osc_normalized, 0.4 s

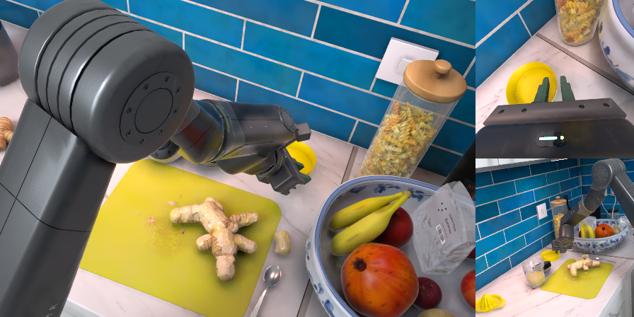R 722 -217 36, 59 -46 -67, -69 -71 -12, 22. Camera 137 -259 674, 65 20 -74, 39 -91 9

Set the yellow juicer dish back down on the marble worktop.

[-0.153, 0.128, 0.281, 0.000, 0.000, 0.000, -0.18]
